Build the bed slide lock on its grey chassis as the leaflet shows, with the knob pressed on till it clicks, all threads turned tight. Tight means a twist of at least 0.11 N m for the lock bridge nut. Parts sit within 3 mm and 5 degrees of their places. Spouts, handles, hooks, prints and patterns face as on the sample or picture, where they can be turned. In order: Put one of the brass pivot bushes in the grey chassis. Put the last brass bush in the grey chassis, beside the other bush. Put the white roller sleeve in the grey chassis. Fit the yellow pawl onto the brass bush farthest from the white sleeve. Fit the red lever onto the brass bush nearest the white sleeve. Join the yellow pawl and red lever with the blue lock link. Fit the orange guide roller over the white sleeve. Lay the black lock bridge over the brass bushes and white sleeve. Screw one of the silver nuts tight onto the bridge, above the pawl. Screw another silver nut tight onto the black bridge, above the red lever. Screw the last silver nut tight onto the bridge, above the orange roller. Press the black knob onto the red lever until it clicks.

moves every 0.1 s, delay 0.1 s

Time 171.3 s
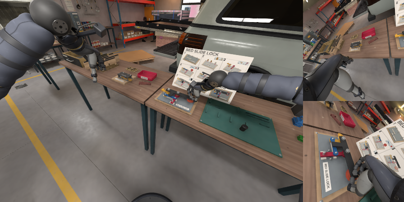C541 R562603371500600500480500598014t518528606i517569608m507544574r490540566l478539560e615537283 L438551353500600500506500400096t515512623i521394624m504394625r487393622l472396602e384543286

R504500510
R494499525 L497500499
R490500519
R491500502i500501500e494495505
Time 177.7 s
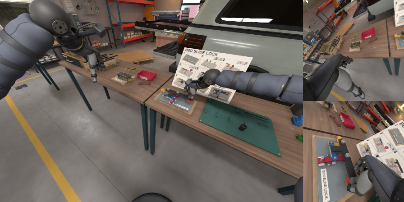C541 R556603373500600500480500598012t519528606i517567608m507544574r490540566l478539560e613537286 L437551353500600500506500400096t515512623i521394624m504394625r487393622l472396602e383543286

R511499496t498500500
R511500505
R516500506 L499501502
R521500502 L502500501
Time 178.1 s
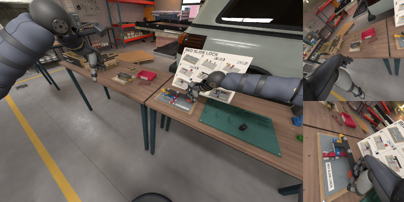C541 R558603370499600500479500598011t518528606i519565607m507544574r490540566l478539560e615538285 L437551353500600500506500400096t515512623i521394624m504394625r487393622l472396602e384543287

R524500499
R517500505500503500500i498502500 L507499500
R509501514 L507499501
R507501514i497500500
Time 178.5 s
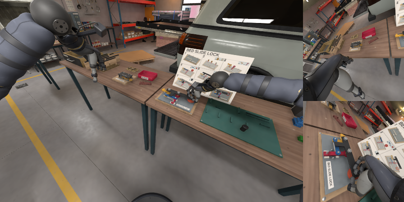C541 R560603370499600500477500597012t517528606i520567608m507544574r490540566l478539560e616539285 L438551354501600500506500400096t515512623i521394624m504394625r487393622l472396602e385543287

Ri496503501
R500500502i499500500 L501500499
R496498500 L496500497
R494499501 L494500498
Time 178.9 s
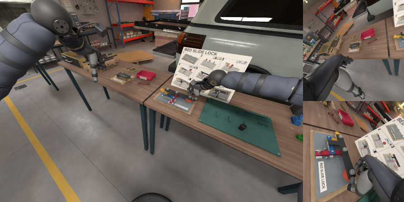C541 R560603373499600500480500598012t517528606i517567608m507544574r490540566l478539560e612538287 L438551353500600500506500400096t515512623i521394624m504394625r487393622l472396602e382543287

hold
L501500500
L502500500
R501499499
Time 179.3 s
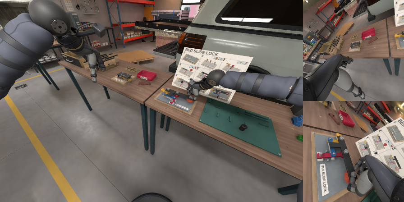C541 R559603374499600500481500598012t517528606i517567608m507544574r490540566l478539560e612538287 L437551353500600500506500400096t515512623i521394624m504394625r487393622l472396602e382543286

R501499499 L501500500
R501500499500493500500
R500500500500480500500
R501500501500470500500e503508499 L500499500
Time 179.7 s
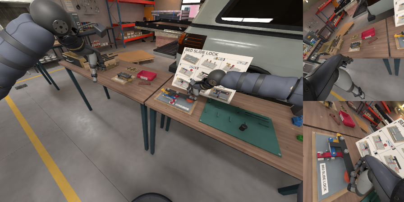C541 R559603373499600500477500597012t517528606i517567608m507544574r490540566l478539560e613539287 L437551353500600500506500400096t515512623i521394624m504394625r487393622l472396602e383543287

R501500501500467500500
R500500501501469500500
R499501500501473500500
R499501500500480500500
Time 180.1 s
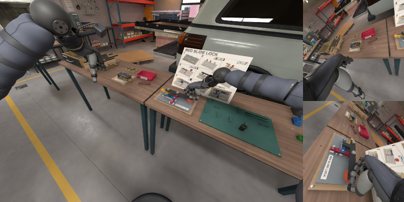C541 R559603374500600500433500574012t517528606i517567608m507544574r490540566l478539560e613546288 L437551353500600500506500400096t515512623i521394624m504394625r487393622l472396602e383544287

R500500500500490500500
hold
hold
hold
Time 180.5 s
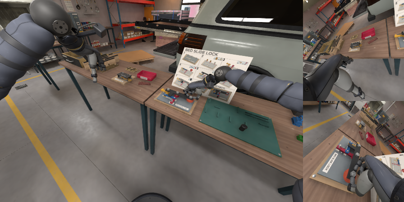C541 R559604374500600500424500565012t517528606i517567608m507544574r490540566l478539560e613547289 L437551353500600500506500400096t515512623i521394624m504394625r487393622l472396602e383544287

Rt500505500i500495500
hold
hold
Ri500495500
Rt500496500i501495500
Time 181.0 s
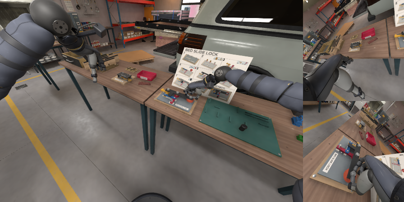C541 R559604374500600500424500565006t517532606i518563608m507544574r490540566l478539560e613547289 L437551353500600500506500400096t515512623i521394624m504394625r487393622l472396602e383544287

Rt500497500i500499500
Rt501505497i501494496m500500499r500500499l501500499
Rt502515493i503486491m500500497r500500497l501500497
Rt503523488i505480486
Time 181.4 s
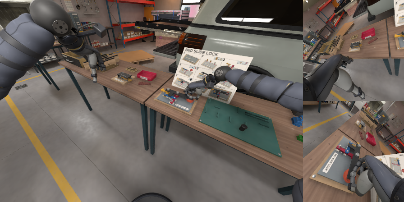C541 R559604374500600500424500565005t518532605i518560607m507544574r490540565l479539559e613547289 L437551353500600500506500400096t515512623i521394624m504394625r487393622l472396602e383544286

Rt502521489m500500497r500500497
R499500499500501500500t502522488i503478486m500500497r500500497l501501497
R500500500500506500500i505478485m500500497
R501501500500511500500t503522487m500500497r500500497
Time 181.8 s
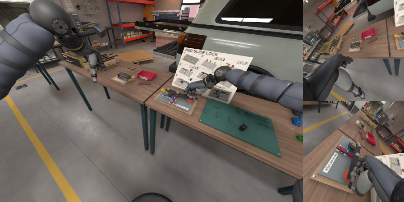C541 R559603374500600500425500566004t517533606i518560608m507544570r490540562l479539556e613546289 L437551353500600500506500400096t515512623i521394624m504394625r487393622l472396602e383544287

R501501500500515500500m500500497r500500497l500500498e503489494
R501501500500517500500
R502501500500517500500t505522486m500500497r500501498l500500498
R502501500500513500500
